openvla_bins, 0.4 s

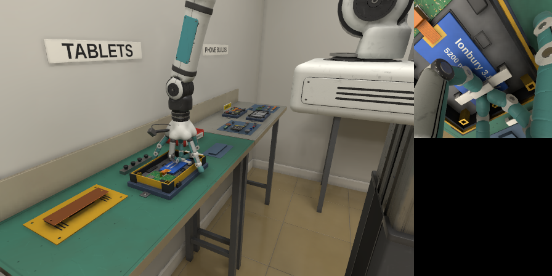R -90 78 854, -2 93 36, 47 -31 83, 12, tips 0 -15 133, 93 -31 143, 8 11 133, -8 11 133, -97 -32 142. Base. Camera 401, 1 -94 -35

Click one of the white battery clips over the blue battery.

128 128 128 128 128 128 22 128 124 130 128 128 128 128 133 130 128 132 130 131 129 131 128 128 128
